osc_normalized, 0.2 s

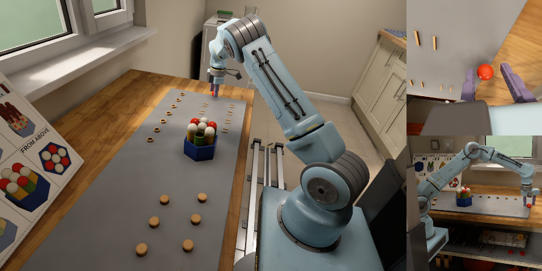R 431 -501 37, 0 -1 -100, 51 -86 1, 44. Base. Camera 291 450 495, 15 -80 -59, -97 -24 8

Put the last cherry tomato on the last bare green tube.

[0.005, -0.011, -0.010, 0.000, 0.000, 0.000, -0.22, 0.000, 0.000, 0.000]
